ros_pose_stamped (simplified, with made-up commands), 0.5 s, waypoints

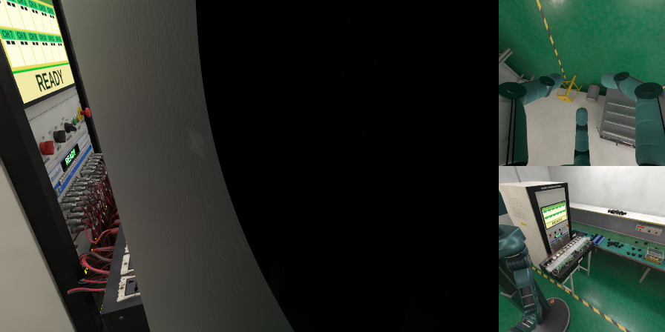R 298 -433 351, 32 -44 -84, 79 61 -1, 60, tips 0 -38 153, 33 19 153, -33 19 153. Base. Camera -170 -67 540, 50 76 -41, 83 -56 -2
pose: {position: {x: 0.2980, y: -0.4332, z: 0.3507}, orientation: {x: 0.422, y: 0.862, z: -0.130, w: 0.250}}
gripper: {position: 0.0599}
thumb: {thumb_x: 0.0000, thumb_y: -0.0383, thumb_z: 0.1527}
index: {index_x: 0.0331, index_y: 0.0191, index_z: 0.1527}
middle: {middle_x: -0.0331, middle_y: 0.0191, middle_z: 0.1527}
base: {forward: 0.0000, left: 0.0000, turn_left: 0.000}

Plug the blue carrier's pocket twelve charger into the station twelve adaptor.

pose: {position: {x: 0.3013, y: -0.4322, z: 0.3503}, orientation: {x: 0.422, y: 0.862, z: -0.131, w: 0.249}}
gripper: {position: 0.0600}
thumb: {thumb_x: 0.0000, thumb_y: -0.0387, thumb_z: 0.1527}
index: {index_x: 0.0330, index_y: 0.0196, index_z: 0.1529}
middle: {middle_x: -0.0330, middle_y: 0.0196, middle_z: 0.1529}
base: {forward: 0.0742, left: 0.0044, turn_left: 0.125}
